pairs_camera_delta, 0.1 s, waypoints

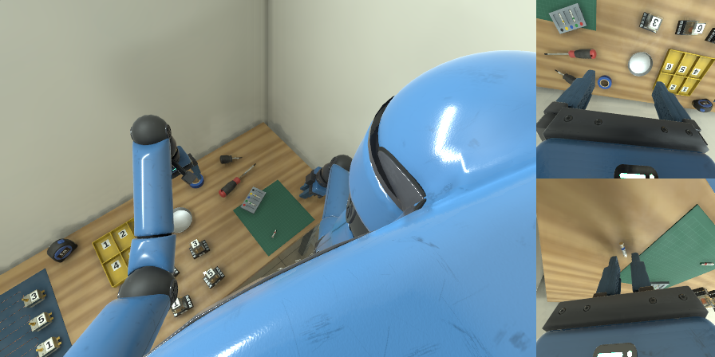R 138 52 1008, -42 40 81, -17 85 -51, 21. L -248 16 754, 0 51 86, -79 53 -31, 94. Camera 928, 0 -51 -86

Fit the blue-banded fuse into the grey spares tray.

R: position x=-1 y=+3 z=+6 rotation rx=+0.1 ry=+0.3 rz=+0.4 grip=-1 | L: position x=+0 y=+0 z=+0
